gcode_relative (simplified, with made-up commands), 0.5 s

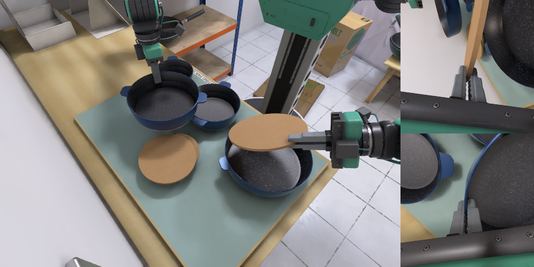R 619 -210 137, 7 11 -99, 49 86 13, 3. L 615 246 191, 41 -84 -35, 19 45 -87, 5. Camera 974 273 601, -47 -39 -79, -64 76 0

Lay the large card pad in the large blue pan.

T1 G91 G1 X0.0 Y3.1 Z-0.1 A0.1 B-0.1 C0.5 S0.0
T2 G91 G1 X-7.0 Y5.9 Z1.7 A0.5 B-0.1 C0.2 S0.0
